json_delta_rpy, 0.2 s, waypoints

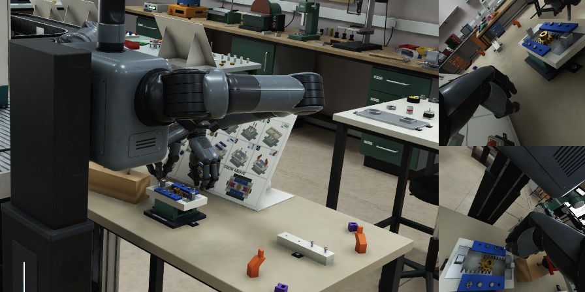R 258 30 125, -5 5 -100, -94 32 6, 0, tips 18 41 123, 24 55 126, 6 57 125, -13 41 61. L 445 61 46, 0 0 -100, 9 100 0, 19, tips 17 -29 123, 25 -64 125, 6 -64 125, -13 -41 67. Base. Camera -893 -1221 734, 71 64 -29, 69 -72 8

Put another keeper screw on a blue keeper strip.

{"right": {"position": {"x": 0.7, "y": -0.8, "z": -6.1}, "rotation": {"roll": 0.2, "pitch": -0.1, "yaw": -0.1}, "thumb": {"thumb_x": 0.6, "thumb_y": 4.8, "thumb_z": -1.7}, "index": {"index_x": -0.1, "index_y": -1.9, "index_z": -0.7}, "middle": {"middle_x": 0.0, "middle_y": -3.6, "middle_z": -1.3}, "ring": {"ring_x": 0.1, "ring_y": -0.4, "ring_z": 0.3}}, "left": {"position": {"x": 0.0, "y": -0.2, "z": -0.1}, "grip": 0.20, "thumb": {"thumb_x": 0.1, "thumb_y": 0.4, "thumb_z": -0.1}, "index": {"index_x": -0.3, "index_y": -0.6, "index_z": 0.0}, "middle": {"middle_x": 0.0, "middle_y": 0.1, "middle_z": 0.0}, "ring": {"ring_x": -0.1, "ring_y": -0.2, "ring_z": 0.1}}}
